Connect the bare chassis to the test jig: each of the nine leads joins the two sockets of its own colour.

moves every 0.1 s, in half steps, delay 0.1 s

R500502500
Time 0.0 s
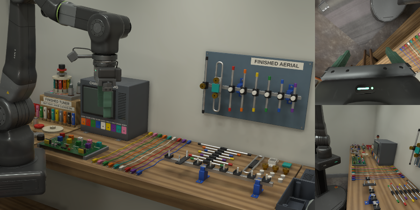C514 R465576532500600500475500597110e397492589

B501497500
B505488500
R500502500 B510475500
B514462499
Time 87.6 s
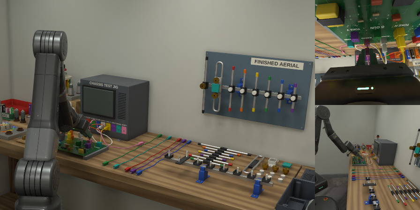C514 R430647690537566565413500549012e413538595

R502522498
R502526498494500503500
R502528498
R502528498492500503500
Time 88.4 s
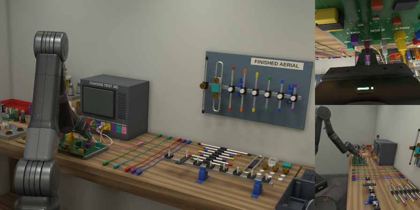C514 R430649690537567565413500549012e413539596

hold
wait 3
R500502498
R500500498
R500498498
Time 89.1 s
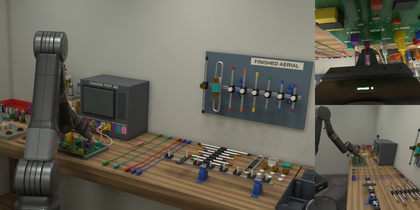C514 R430648690537567564413501549012e413539596

hold
hold
R500502498
hold
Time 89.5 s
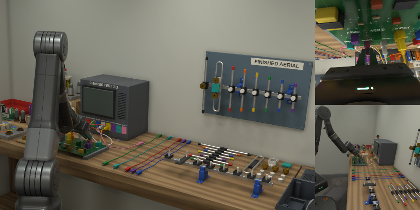C514 R430648690537568564413501549012e413538596

hold
hold
R500502498500500500510
R500502498500500500509
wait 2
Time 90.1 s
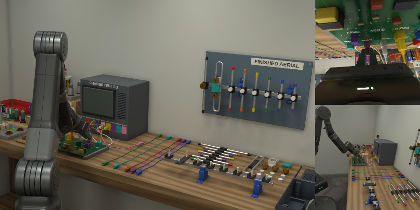C514 R430648690537567564413501549018e413539596

hold
hold
R500498498
R494478487
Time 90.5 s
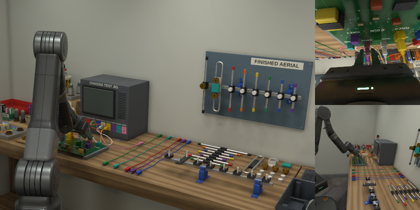C514 R430648690537567564413501549021e412538596

R489450473
R499420476500500498500
R519400490497498494500
R532410502490488485500
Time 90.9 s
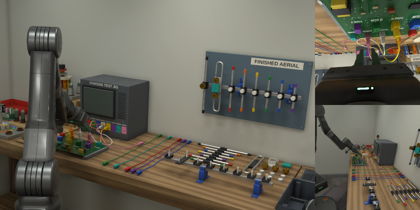C514 R430632686538567564413502549021e410533581

R539436507481476474500
R544464511473464463500
R546480513469454455500
R550492512464448450500
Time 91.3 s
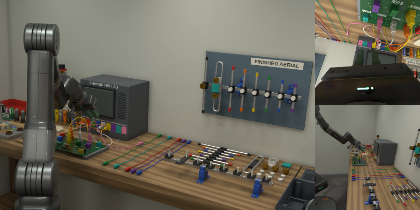C514 R439622688538569561408531523021e411532577

R550500512461444446500
R548506512459442444500
R548508512457440445500
R548510512457438445500
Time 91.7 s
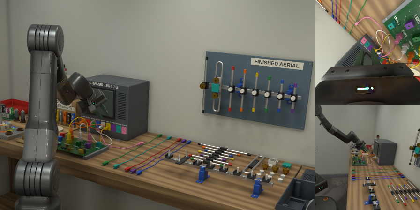C514 R449623691541571557429564471021e413533582

R548512510457436445500
R550512512455436445500
R548510512455436447500
R548512512456434449500
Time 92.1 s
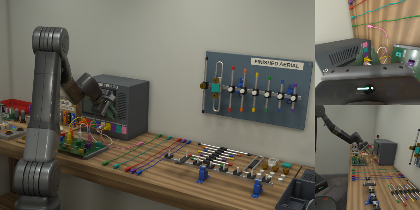C514 R460625694543573553481565427021e416535587

R548512512456434449500
R550516512456432449500
R552518512454432449500
R556530513454432449500
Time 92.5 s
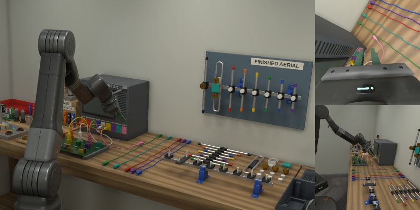C514 R469627696544574551535539415021e419537592

R558546515456432451500
R550572514468450466500
R535594510486476484500
R519586504
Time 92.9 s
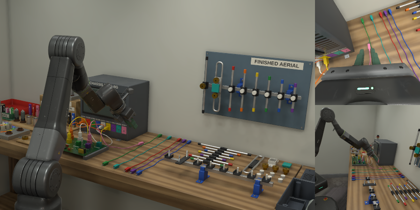C514 R481642700545574549573500432021e427544604

R506560499
R502530498
hold
R500500498500500500500
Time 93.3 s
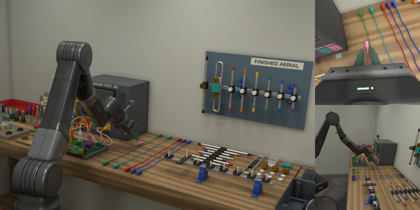C514 R482651700545574549574500432021e430547608

hold
hold
hold
R517516520
R533530538
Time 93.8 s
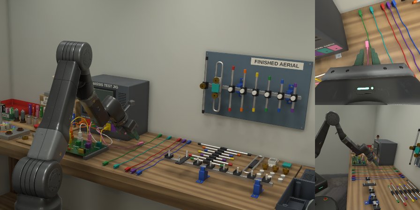C514 R482650700545574549574500432021e431548610

R533538536
R521530522
R511520509
R504512503
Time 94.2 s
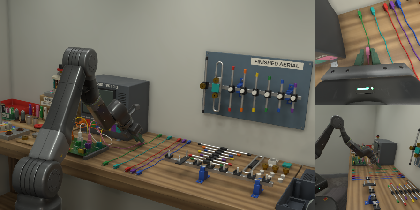C514 R488658707545574549574500432021e434554617

hold
R500502500500500502479
hold
hold
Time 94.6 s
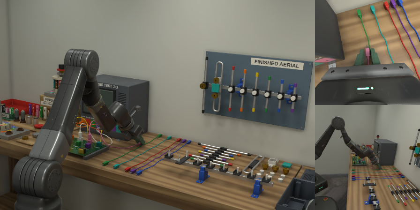C514 R489658708545575549574500432021e434555617

hold
hold
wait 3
R490476501500496500500
R472450503500492500500
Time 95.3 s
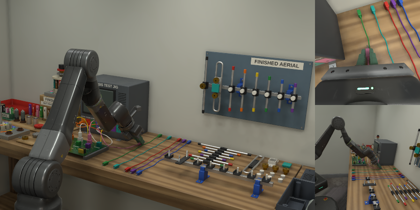C514 R489658708545575549574500433012e434554616

R430440502500484498500
R394448503500476498500
R388464507500474500500
R407486511500478500500
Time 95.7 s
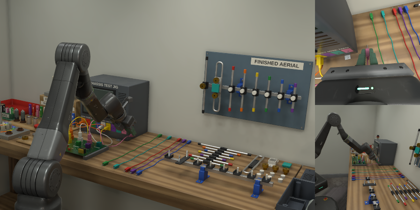C514 R472646709538574555582500443012e424546609

R449508514500488500500
R487520512
R503518508500498502500
R502506502
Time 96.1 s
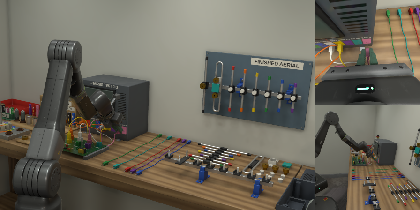C514 R463647712534574558587499450012e422547611

hold
hold
hold
R502500500
R502500504
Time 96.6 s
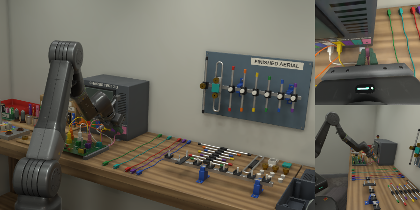C514 R463648712533574558587500450012e422547610

R505500507500500498500
R505500509
R507502509
R507502507
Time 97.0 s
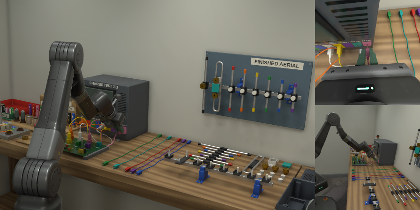C514 R464647714534574558587499451012e422548612

R505500507
R507500509
R507500511
R508500513
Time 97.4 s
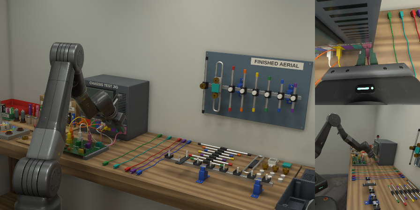C514 R465647716534575557587499451012e423549613

R510500515
R510500517504498498500
R510500517506498497500
R510500517506500497500
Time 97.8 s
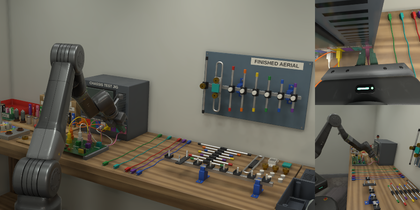C514 R466647717534575558587499451012e423550614

R513498523
R515498526508500497500
R502502500500500500500
hold
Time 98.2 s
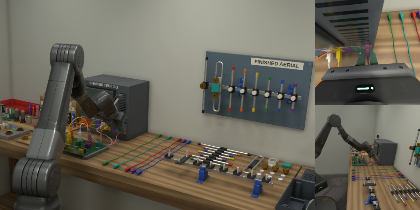C514 R466647717534575557587499450012e423550614

R502502500502500500500
hold
hold
hold
R502500500502500500500
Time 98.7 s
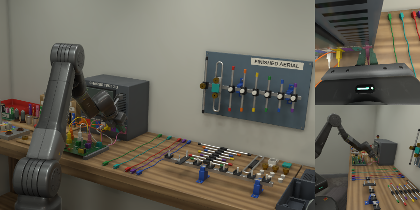C514 R466647717534575558587499450012e423550614

R500500498
hold
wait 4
R500500496
hold
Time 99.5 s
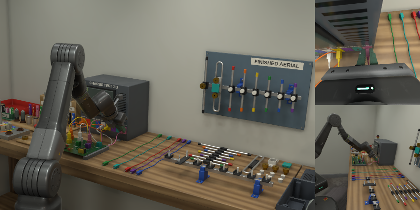C514 R466647717534574558587499450012e423550614

hold
R500500498
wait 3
R500500498500500500510
hold
hold
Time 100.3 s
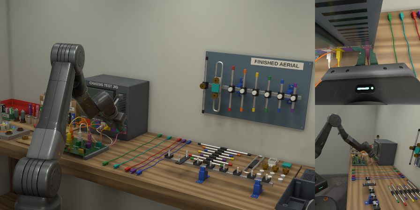C514 R466647717534574558587499450012e423550614

hold
hold
hold
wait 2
R497492490
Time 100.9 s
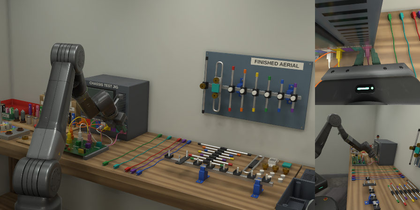C514 R466647717534574558587499450022e423550614

R489468475
R485438461500502500500
R493410455500506502500
R504408447499520512500
